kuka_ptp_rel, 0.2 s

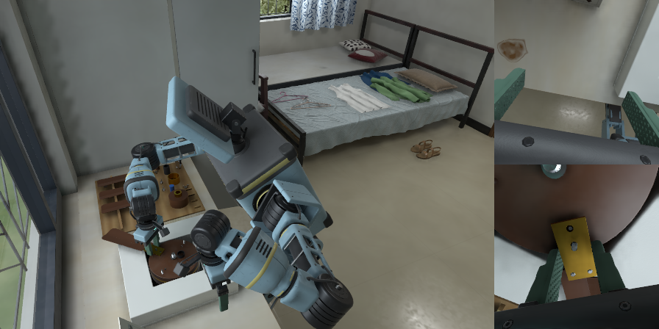R joints 110 13 -87 98 83 -93 129, 451 3 92, 0 -1 -100, 70 71 -1, 34. L joints 146 83 -83 124 -66 116 -133, 334 400 305, -1 0 -100, 0 -100 0, 110. Torso joints 392. Base. Camera 479 947 1089, -32 -75 -58, -92 39 0

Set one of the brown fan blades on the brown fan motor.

R: PTP_REL {A1 -0.43, A2 -0.01, A3 -0.29, A4 -0.12, A5 -0.47, A6 0.33, A7 -0.09}
R: GRIP(20.4)
